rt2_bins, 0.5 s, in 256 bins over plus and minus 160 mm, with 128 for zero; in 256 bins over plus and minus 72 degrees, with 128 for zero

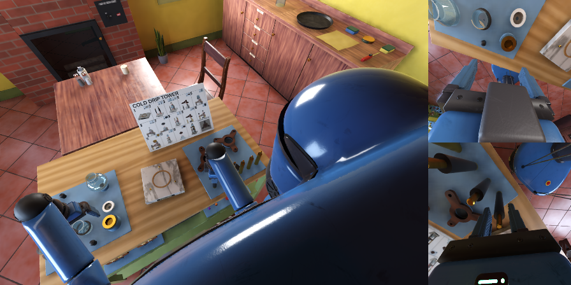R 353 -274 142, 0 1 -100, -76 65 1, 38. L 501 244 222, 0 0 -100, 0 -100 0, 94. Base. Head -40 56. Camera 84 -45 964, 42 -35 -83, -64 -77 0

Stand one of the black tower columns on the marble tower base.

0 128 128 108 128 128 128 255 128 128 128 128 128 128 0 128 128 128 128 128
